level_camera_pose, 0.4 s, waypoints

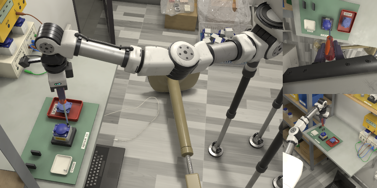R -248 807 633, -5 100 0, -23 -1 97, 22. Base. Camera 1066, 0 79 61, 100 0 0
R438702408495600500477499597022 B500500500

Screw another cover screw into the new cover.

R438701408494600500415495552000
